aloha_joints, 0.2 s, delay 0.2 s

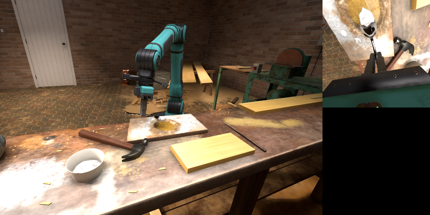R joints 39 8 99 -2 63 57, 606 -450 99, 11 -13 -99, 99 -8 12, 8. Camera 1213 -618 393, -85 35 -39, 37 93 4
[0.679, 0.143, 1.729, -0.040, 1.097, 0.994, 0.07]

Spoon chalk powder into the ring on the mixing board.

[0.527, 0.057, 1.829, -0.511, 0.964, 1.330, 0.00]
